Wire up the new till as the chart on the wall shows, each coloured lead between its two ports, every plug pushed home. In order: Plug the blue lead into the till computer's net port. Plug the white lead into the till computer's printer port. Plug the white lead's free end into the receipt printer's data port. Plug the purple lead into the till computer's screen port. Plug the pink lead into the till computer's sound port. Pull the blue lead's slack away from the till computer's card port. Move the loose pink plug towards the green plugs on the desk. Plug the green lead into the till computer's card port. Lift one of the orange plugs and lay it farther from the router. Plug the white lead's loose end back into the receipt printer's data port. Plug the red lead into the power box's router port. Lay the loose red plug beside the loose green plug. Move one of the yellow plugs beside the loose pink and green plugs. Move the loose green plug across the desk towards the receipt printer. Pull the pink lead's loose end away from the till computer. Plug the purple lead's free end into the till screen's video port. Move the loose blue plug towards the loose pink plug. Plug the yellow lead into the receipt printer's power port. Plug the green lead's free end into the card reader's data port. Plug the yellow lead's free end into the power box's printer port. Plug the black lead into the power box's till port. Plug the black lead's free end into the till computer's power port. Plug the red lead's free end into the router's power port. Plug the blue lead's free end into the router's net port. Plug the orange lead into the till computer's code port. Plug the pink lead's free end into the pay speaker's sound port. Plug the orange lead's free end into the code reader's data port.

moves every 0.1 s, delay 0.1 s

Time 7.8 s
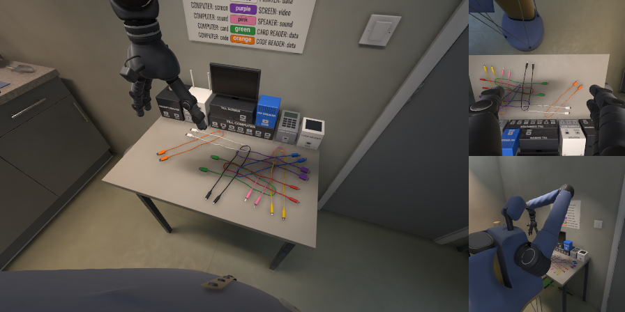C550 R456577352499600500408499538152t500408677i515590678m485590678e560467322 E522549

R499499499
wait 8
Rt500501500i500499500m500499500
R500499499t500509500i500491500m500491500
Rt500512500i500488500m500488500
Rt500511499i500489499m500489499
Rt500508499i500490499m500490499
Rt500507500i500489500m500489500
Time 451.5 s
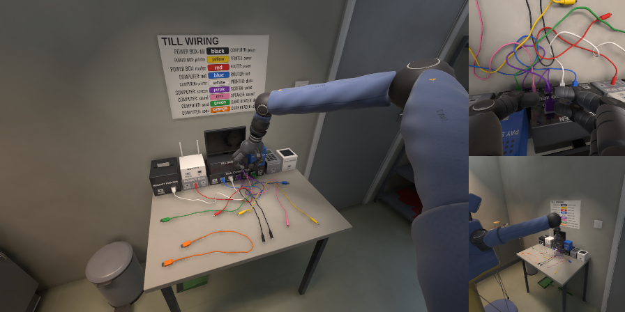C533 R517642447481597517402483490022t500478658i515522660m485522660e614527368 E483532

R542504500500537495500t500503499i500497499m500497499e512505495
R546507505499542495500t500500501i500499500m500498500e504504499
R548508506499544495500t500503499i500497499m500497499e499505502
R549508507498545494500t500499501i500500501m500500501e496507504
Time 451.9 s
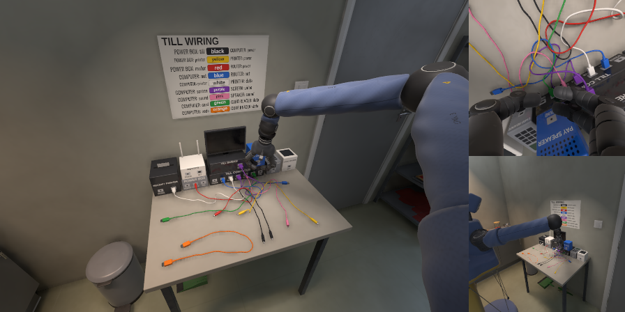C533 R536645448498598522412488545018t500479658i515520659m485519660e619528366 E483532

R549508508498545494500m500501500e493509506
R547508509497544495500e490511508
R547509510496543496500t500499500e487509509
R545508510496540496500e482499509
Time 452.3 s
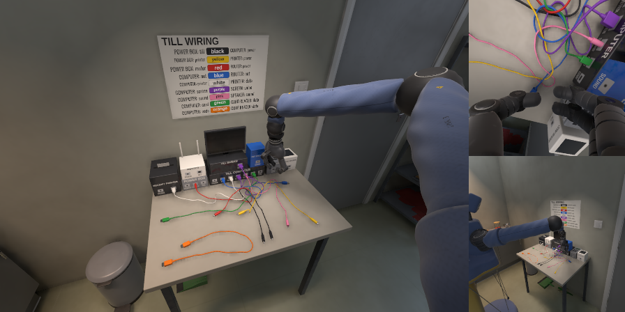C533 R557650452515598512456495590019t500479659i515519660m485520660e616532368 E483532

R540506510497533496500e484500508
R531503508498525497500e488505507
R521502504499516498500
R512500502500508499500
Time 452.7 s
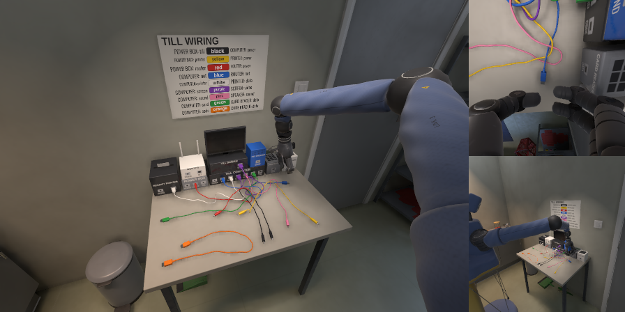C533 R571652455520598502493500600019t500478659i515520660m485520660e613532370 E483532

R505499500500503499500
R501499499
hold
hold
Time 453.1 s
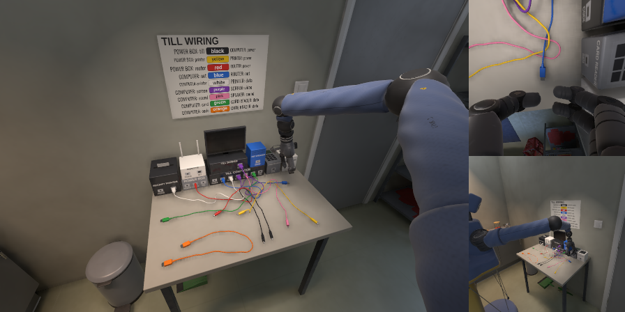C533 R573653455521598501496500600019t500478659i515520660m485520660e612532370 E483532

hold
R497505497502500501500
R494513495504499503500
R490524492506498505500
R487530490508498506500e521517492
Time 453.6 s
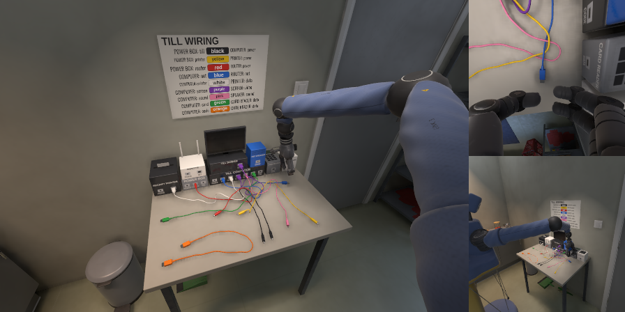C533 R571657454518598504495496600019t500478659i515520660m485520660e617535368 E483532

R487532490508498506500
R490528492506499505500
R494522495504499503500e509521498
R497516498e504517500
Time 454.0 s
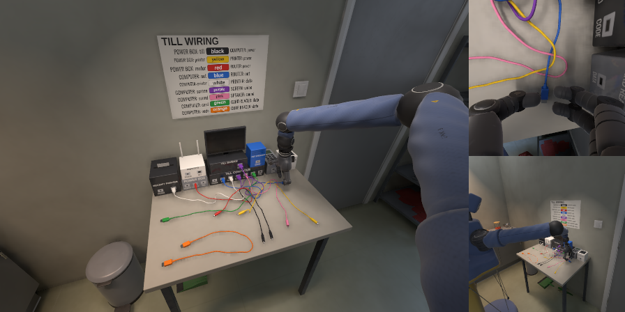C533 R566670452512598514494487599019t500478659i515520660m485520660e623542366 E483532

R499510496500500501500e500513502
R500504493498500500500
R500501489494500500500
R500500487491500500500
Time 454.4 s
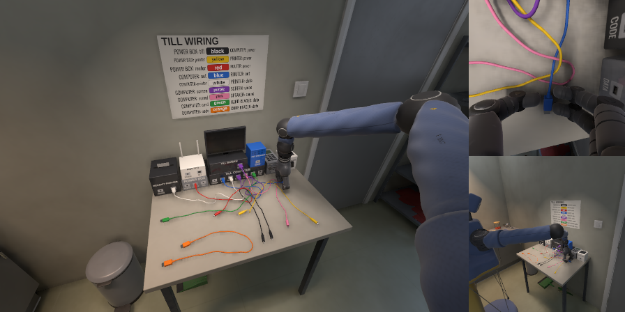C533 R566675450512599512493488599019t500478659i515520660m485520660e622545366 E483532

R499499490491500500500
R499499493493500499500
R500498496
hold
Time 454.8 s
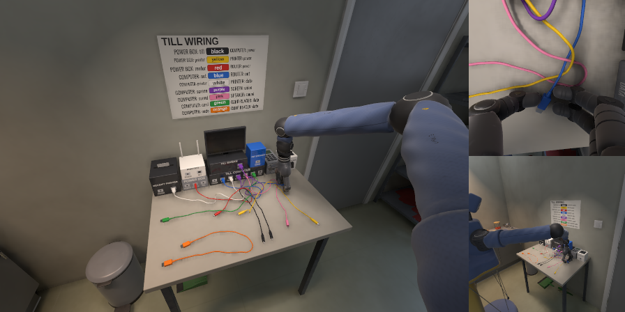C533 R566675446512599501494499600019t500478659i515520660m485520660e619545368 E483532

hold
Rt500505500i500495500m500496500
hold
Rt500505500i500494500m500495501
